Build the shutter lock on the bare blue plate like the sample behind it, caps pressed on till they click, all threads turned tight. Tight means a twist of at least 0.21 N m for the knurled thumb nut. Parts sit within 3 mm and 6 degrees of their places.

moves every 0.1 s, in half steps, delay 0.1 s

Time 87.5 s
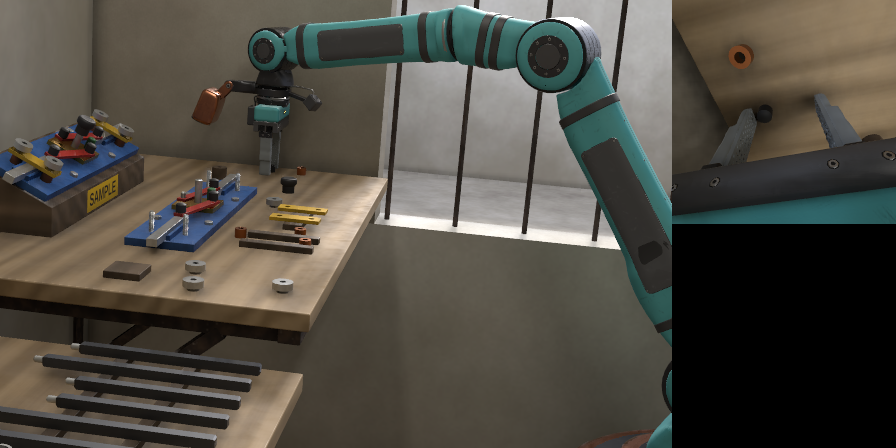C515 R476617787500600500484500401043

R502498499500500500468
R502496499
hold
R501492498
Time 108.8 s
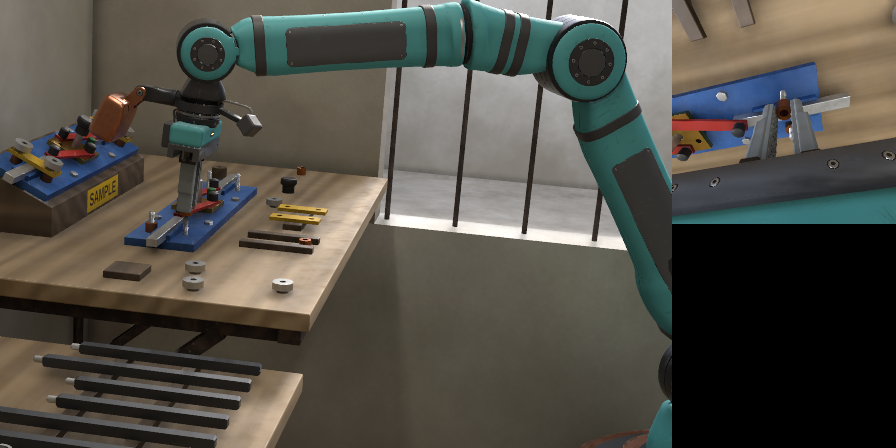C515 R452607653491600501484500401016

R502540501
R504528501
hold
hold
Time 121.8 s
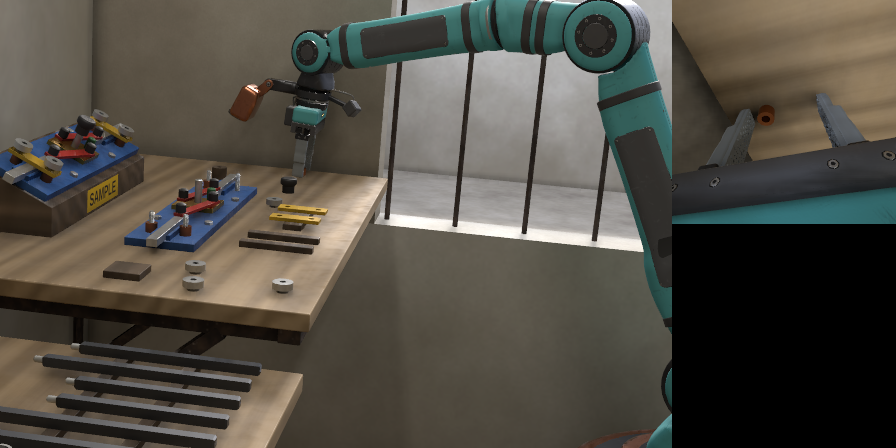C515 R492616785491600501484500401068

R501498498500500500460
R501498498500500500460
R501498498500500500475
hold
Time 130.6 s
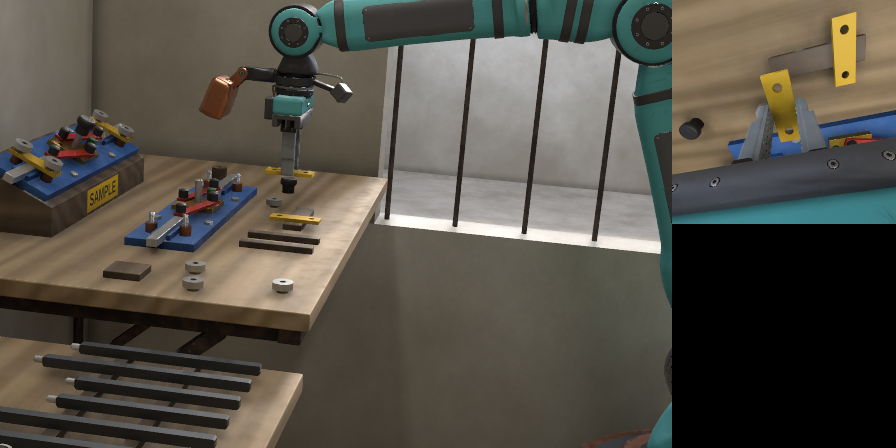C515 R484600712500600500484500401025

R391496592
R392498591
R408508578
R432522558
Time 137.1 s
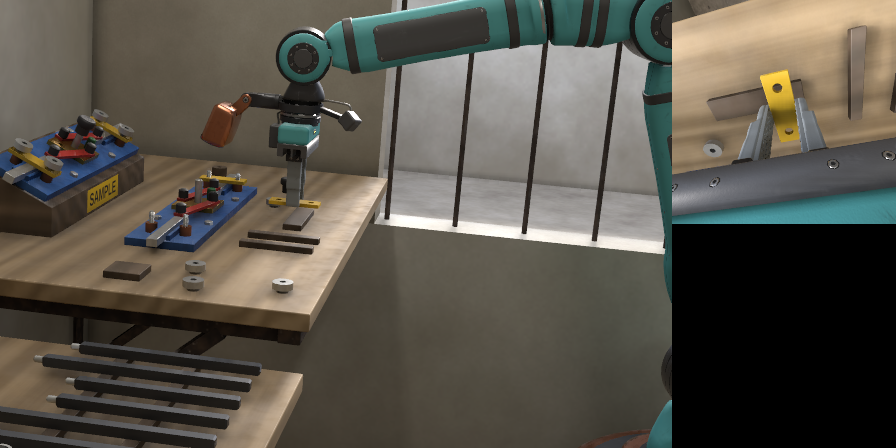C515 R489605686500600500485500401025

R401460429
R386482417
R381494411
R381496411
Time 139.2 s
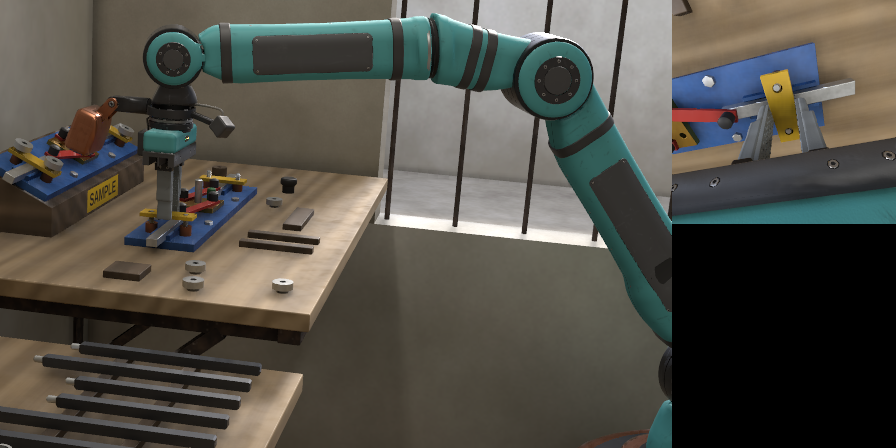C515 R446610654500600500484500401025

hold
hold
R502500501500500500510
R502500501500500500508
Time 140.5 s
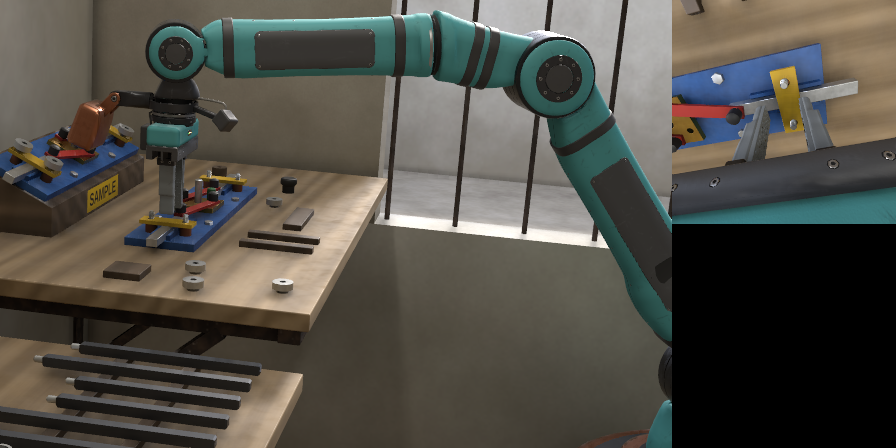C515 R448605658500600500489500401033

R568490621500438500500
R570496623500434500500
R572498624500432500500
R572498624500434500500
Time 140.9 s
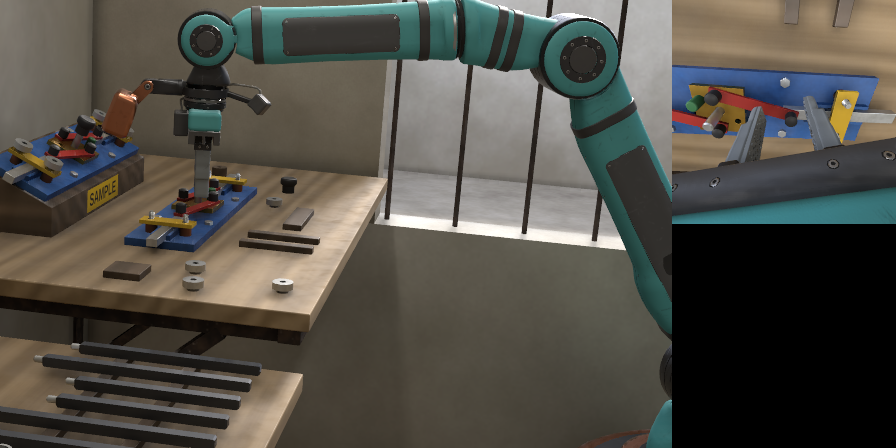C515 R458603676500600500522500402042

R572496624500434500500
R571496625500434500500
R569496625500432500500
R570498623502434501500
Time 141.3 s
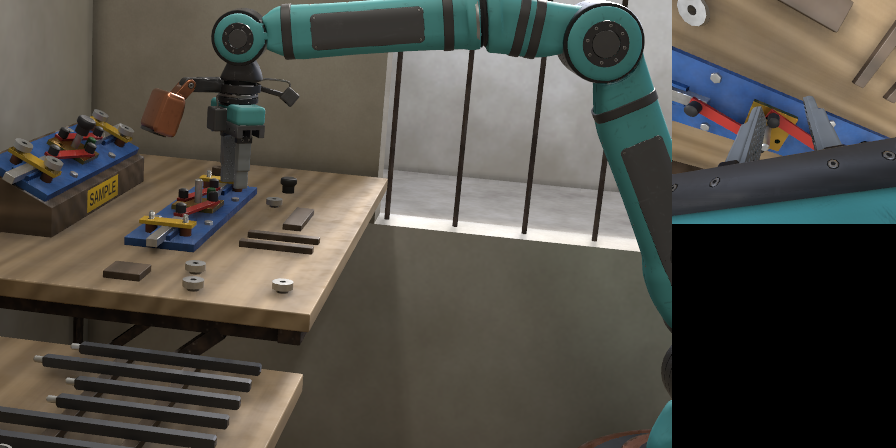C515 R469603696500600499556500417042

R569504619502438501500
R563512609502446501500
R548528582501462498500
R531538552501478498500
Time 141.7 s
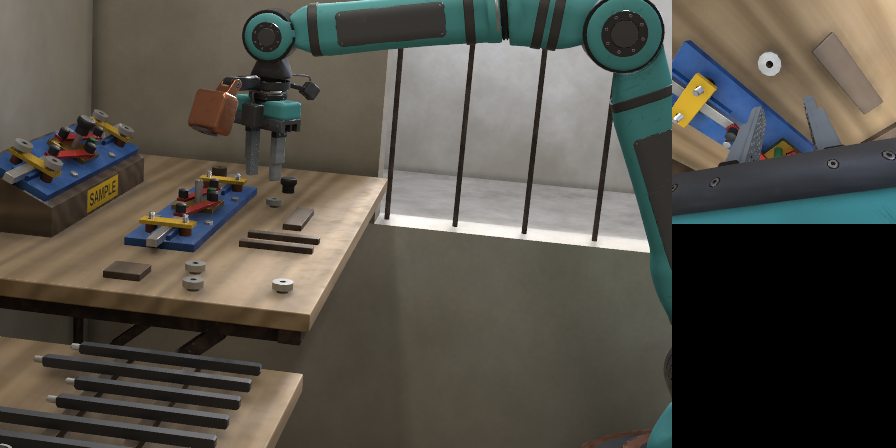C515 R479604715499600500580501440042

R514532525
R506518508
hold
hold
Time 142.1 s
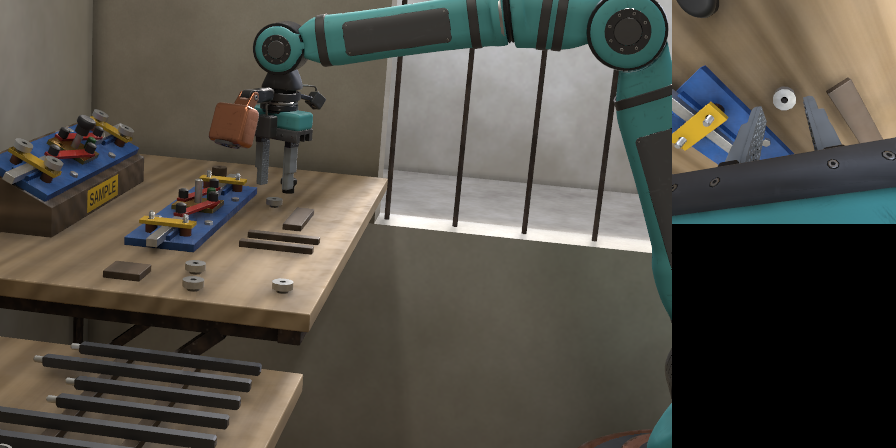C515 R482609719500600500584500445042

hold
R502510499
R504522499
R504534499
R504536501
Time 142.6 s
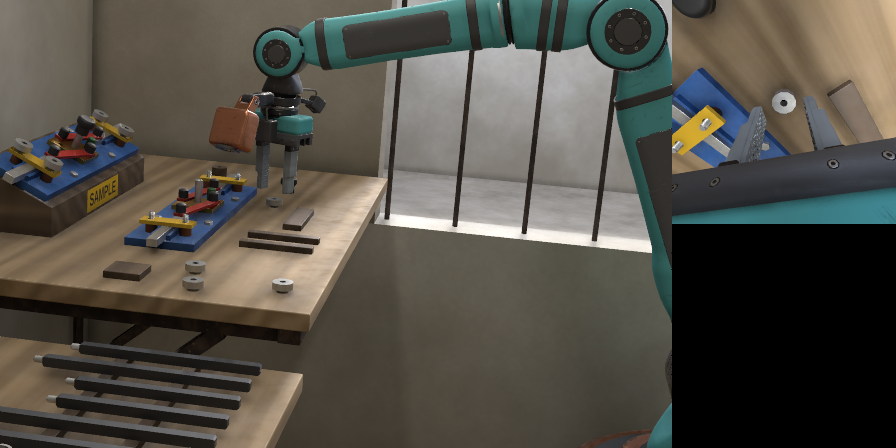C515 R482612719500600500584500445042

R502528501
R502520501
R502512499
R502506501500500500460
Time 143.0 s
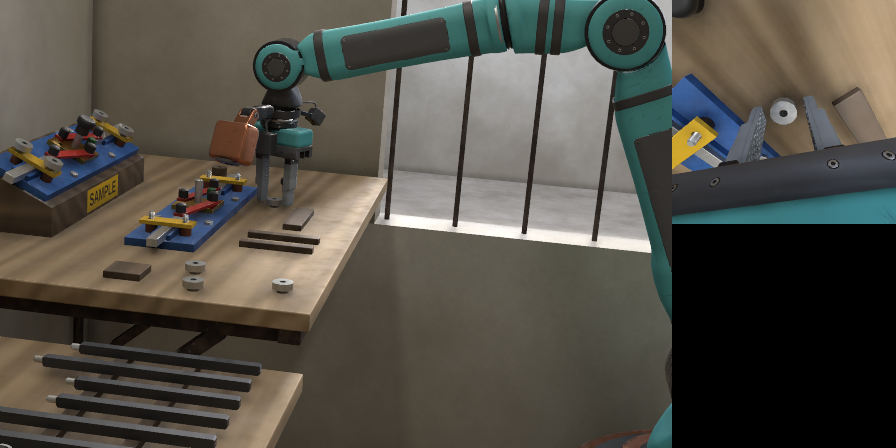C515 R482617719500600500584500445042

R502500501500500500460
R502498501500500500460
hold
R501494498
R500478500
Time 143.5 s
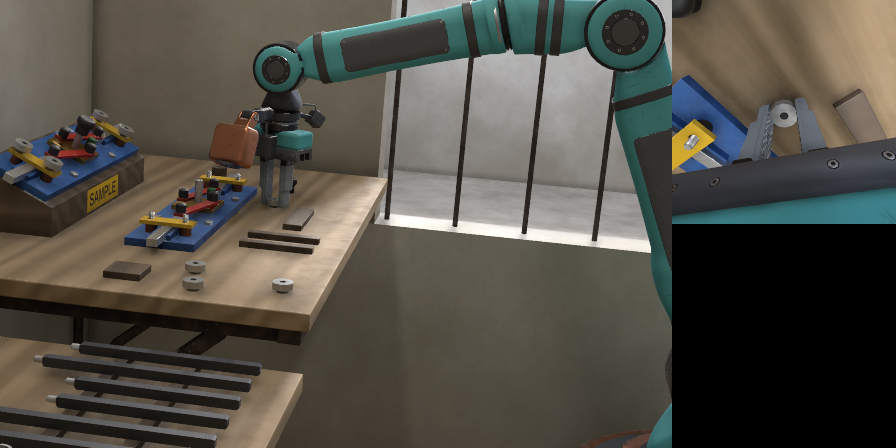C515 R482617719500600500584500445025

R500456500499498502500
R497432503499484502500
R489414509500466500500
R465414528500444500500
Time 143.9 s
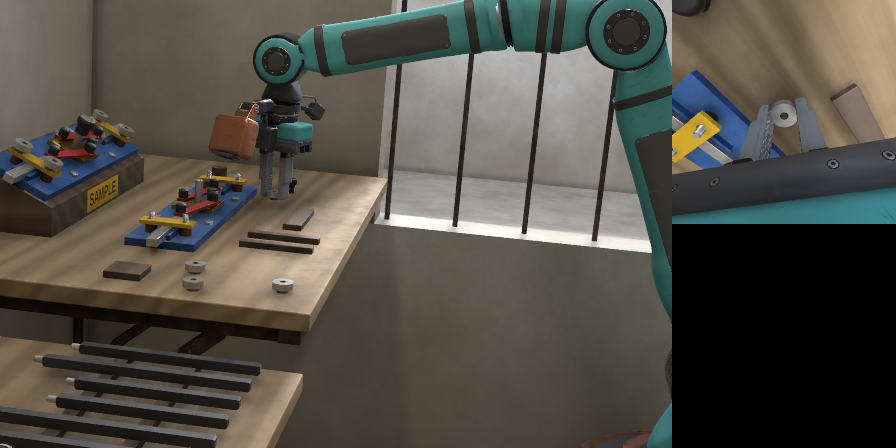C515 R482611719500600500586500448025

R442428546500428500500
R423456560500422500500
R418482564500424500500
R434508550502444501500
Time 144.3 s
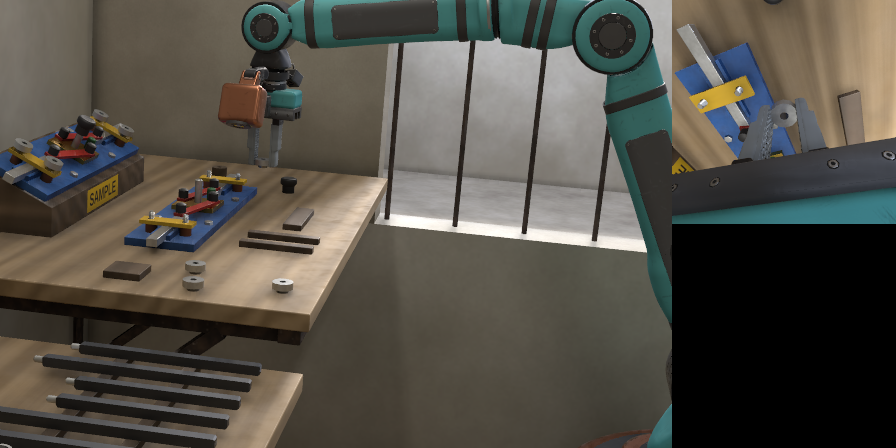C515 R473600726500600499599500484025

R457524534502464501500
R481522517
hold
hold
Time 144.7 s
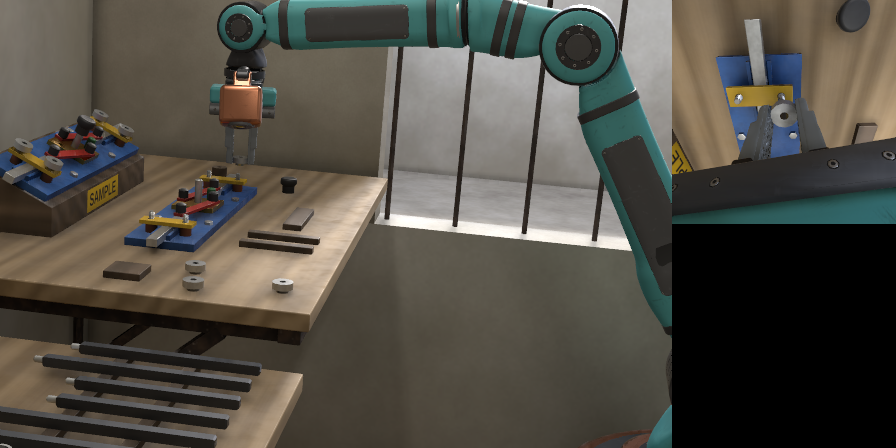C515 R465603732500600500600500505025

hold
hold
R502504501
R501508502
R501514502
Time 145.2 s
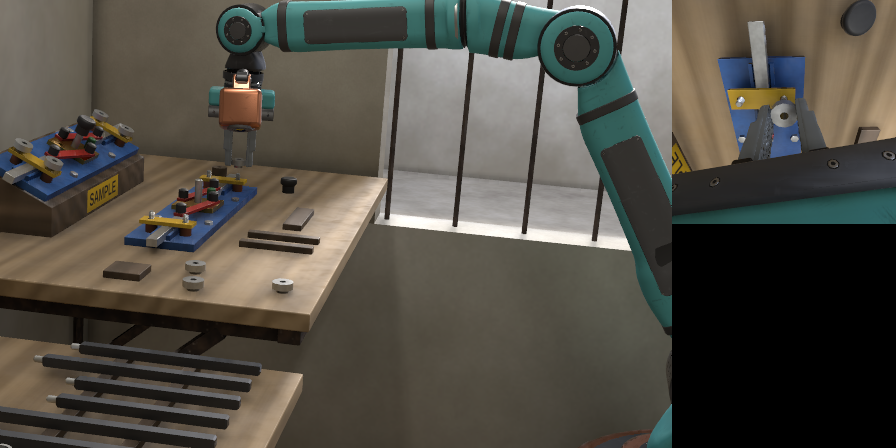C515 R465604732500600500600500505025

R501516502
R502518501
R502518501
R502514499
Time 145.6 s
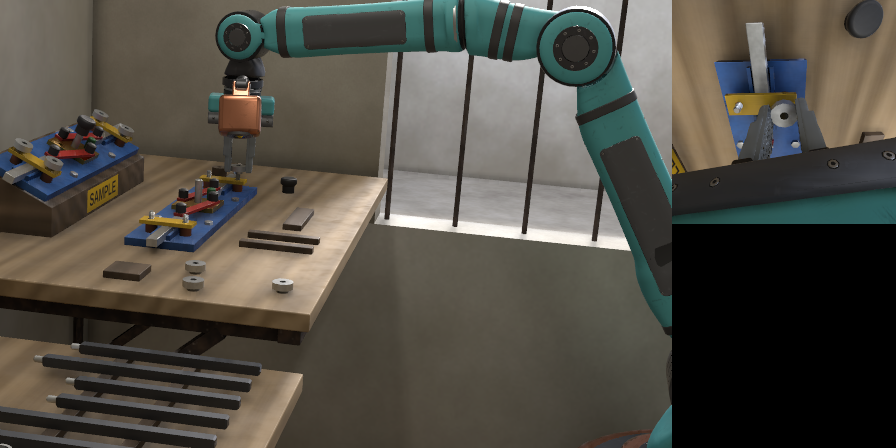C515 R465607732500600500600500505025

hold
hold
hold
R502500501500544500500
R502500501500588500500
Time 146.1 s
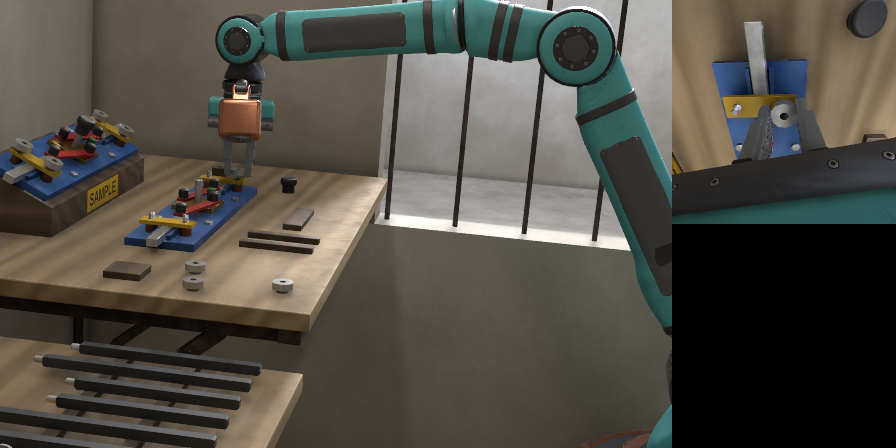C515 R465608732500600500600500502025

R502500501500626500500
R500500500500638500500
R500500500500642500500
R500500500500644500500
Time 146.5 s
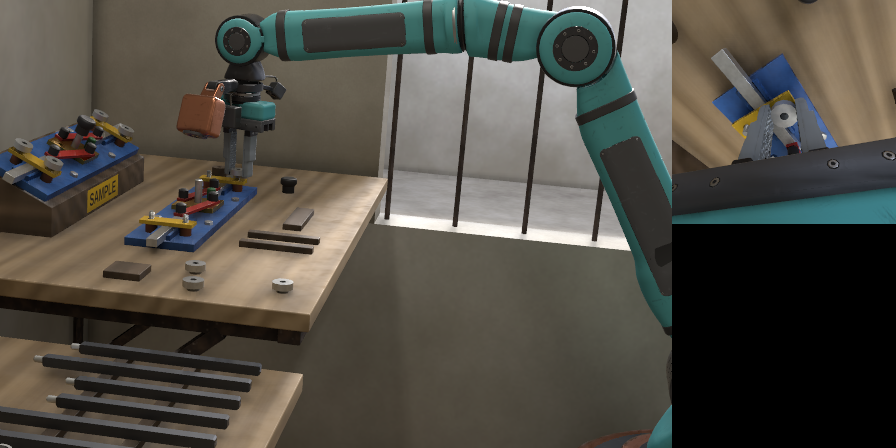C515 R465608732500600500577500436025

R499500502499644502500
R499500502499644502500
R499500502499644502500
R499500502500644500500
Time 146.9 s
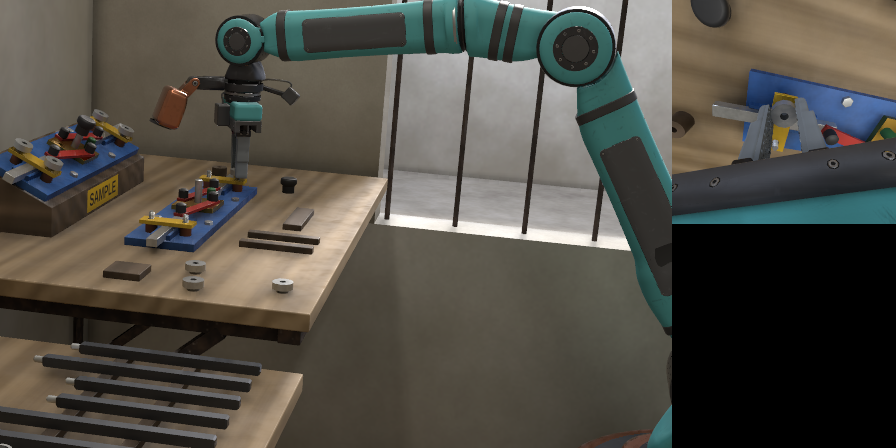C515 R465608732500600500509500400025

R499500502500644500500
R499500504500644500500
R499500504502644501500
R499500504502644501500
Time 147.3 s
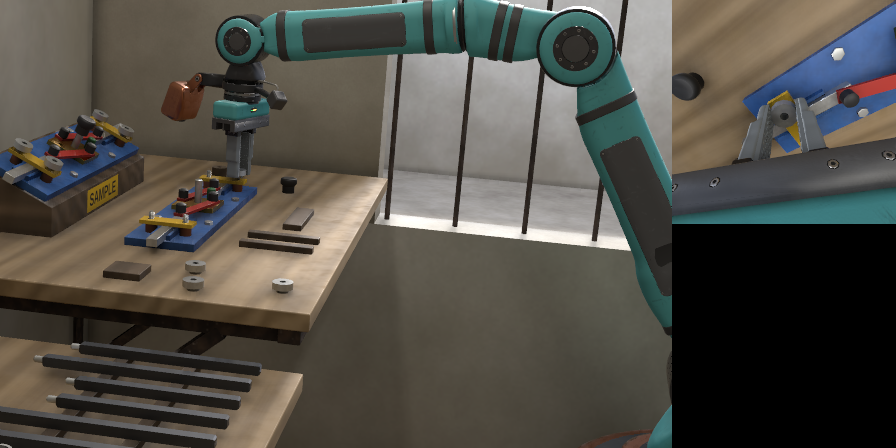C515 R465608732500600499436500423025

R499500504502644501500
R499500504502644501500
R501500504502644501500
R500500506500644500500
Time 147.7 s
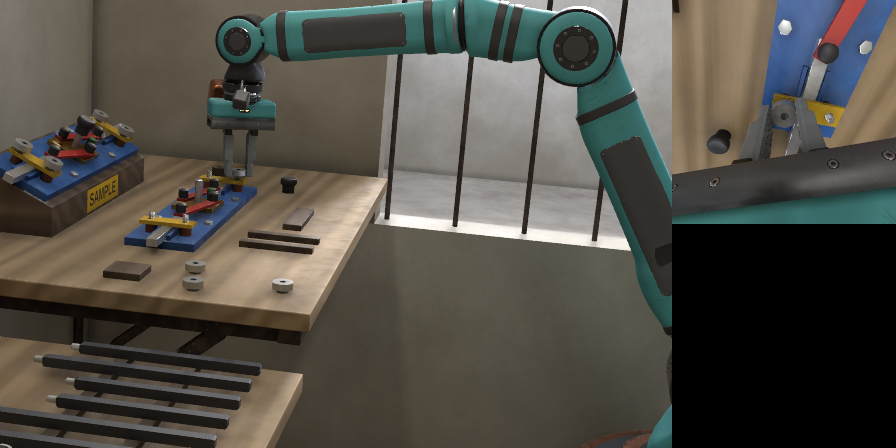C515 R465608731500600500400500492025

R500500506500644500500
R500500506501644498500
R503500505501644498500
R503500505501644498500
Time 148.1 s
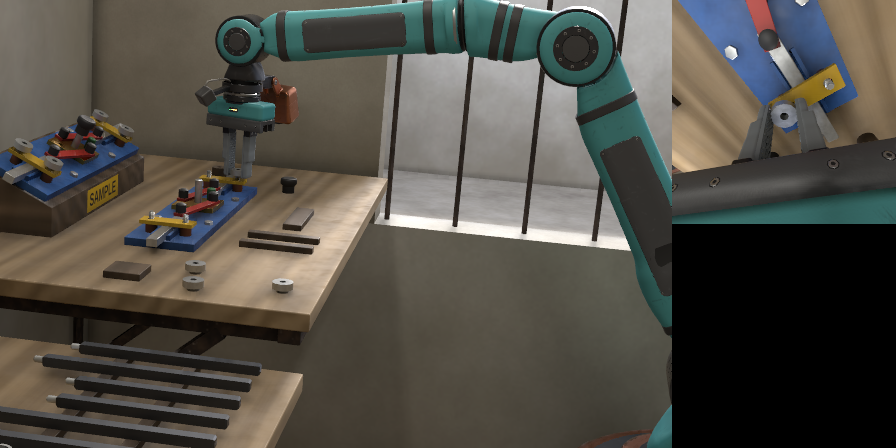C515 R465608732500600500424500565025

R503500505500644500500
R503498505501636498500
R503498503500600500500
R504498501500558500510
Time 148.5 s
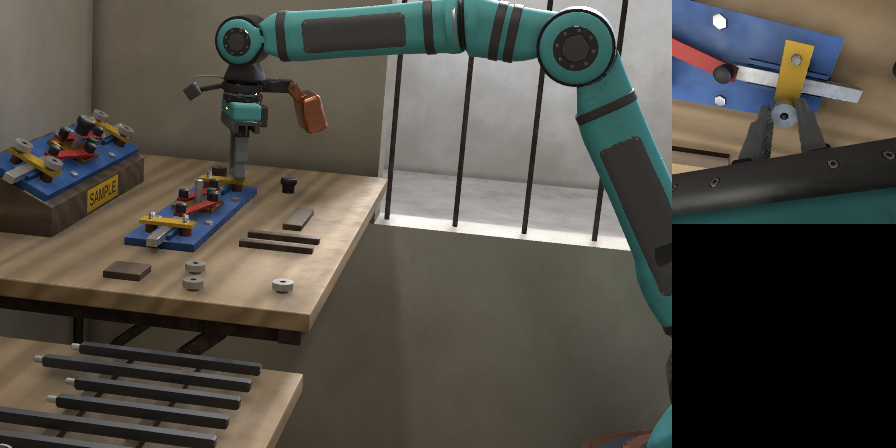C515 R465608732500600500487500599025

hold
hold
hold
R502496499500492500500
R502496499500454500500
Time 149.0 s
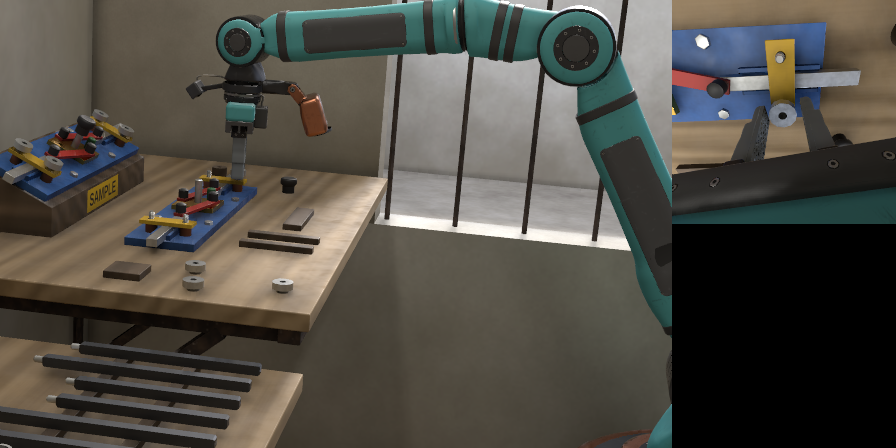C515 R465608732499600500498500600035

R502496499500408500500
R502498499500370500500
R502498501500354500500
R502498501500350500500
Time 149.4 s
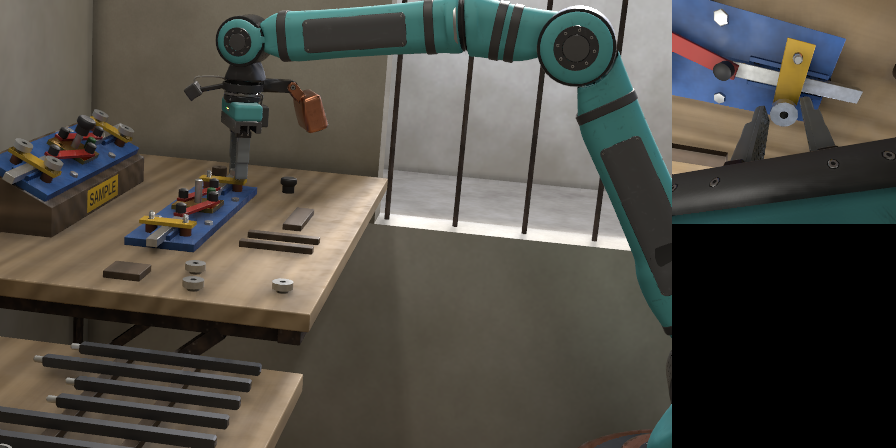C515 R465608732500600500452500587035

R502496501502348501500
R502496499502348501500
R502496499502348501500
R502498499500350500500
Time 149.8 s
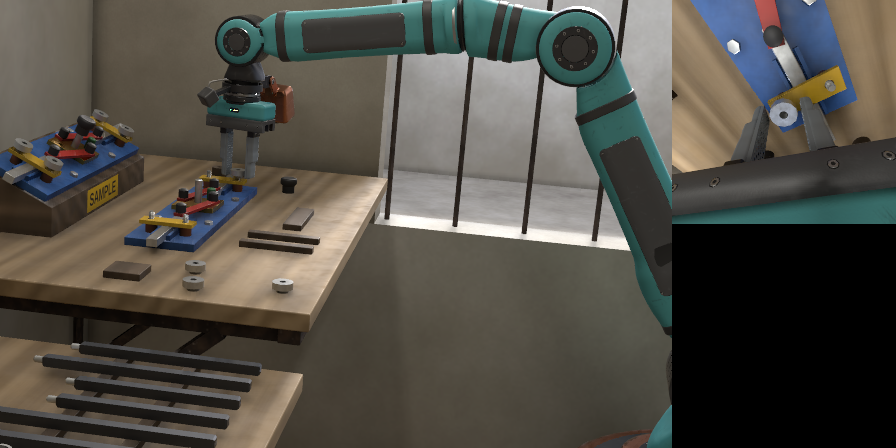C515 R465608732500600500403500522035

R502498501500350500500
R502498501499350502500
R502498501499348502500
R502496501499348502500
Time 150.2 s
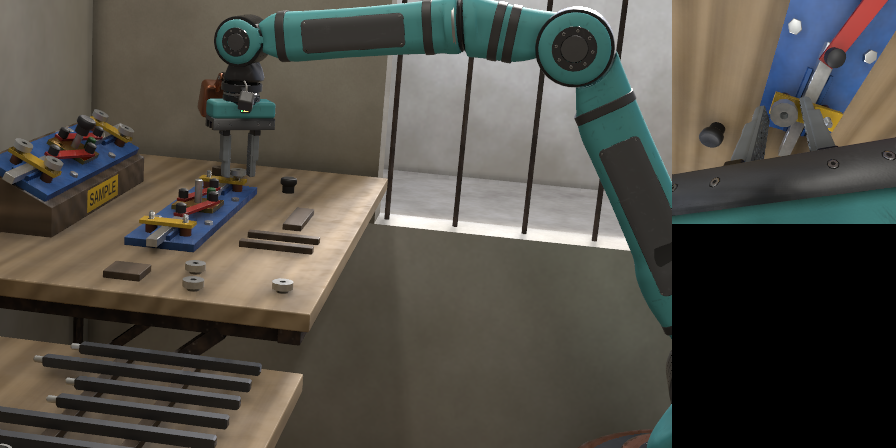C515 R465608732500600500418500443035

R502496501499348502500
R502496501500350500500
R502498499500350500500
R502498499500350500500
